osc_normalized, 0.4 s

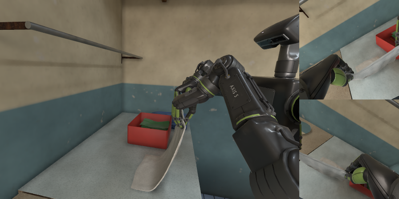R 386 -86 311, 5 18 -98, 99 -10 3, 0, tips 14 40 125, 21 52 126, 2 49 126, -13 47 122, -27 49 110. L 405 112 304, 0 -19 -98, -99 10 -2, 0, tips 13 -39 124, 21 -49 125, 2 -48 125, -13 -47 121, -27 -49 109. Base. Camera 478 618 487, 9 -97 -21, -99 -10 4

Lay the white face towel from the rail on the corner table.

[-0.034, 0.000, -0.143, 0.012, 0.035, 0.000, 1.00, 0.000, 0.000, 0.000, 0.000, 0.000, 0.000, 0.000, 0.000, 0.000, 0.000, 0.000, 0.000, 0.000, 0.000, 0.000, -0.035, -0.003, -0.144, 0.002, 0.013, 0.000, 1.00, 0.000, 0.000, 0.000, 0.000, 0.000, 0.000, 0.000, 0.000, 0.000, 0.000, 0.000, 0.000, 0.000, 0.000, 0.000, 0.000, 0.000, 0.000]
